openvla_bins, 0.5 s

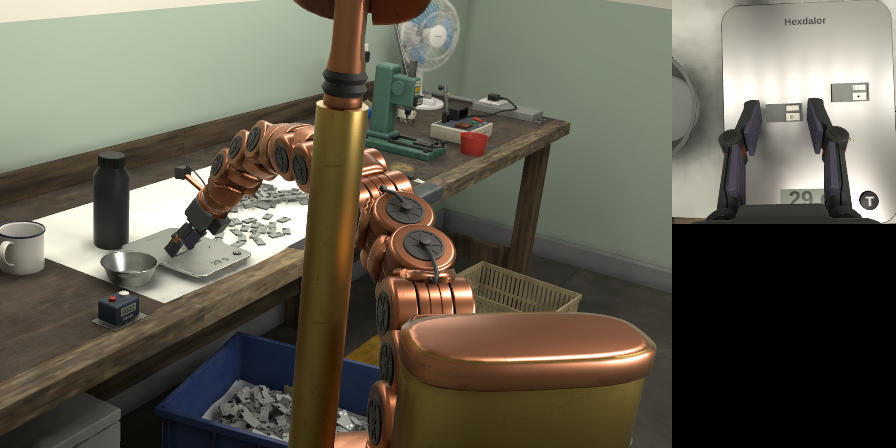R -310 42 1856, -56 62 55, 52 -25 82, 42. Camera 1488, 9 -94 -34

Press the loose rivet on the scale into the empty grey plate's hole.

133 117 127 128 128 129 54
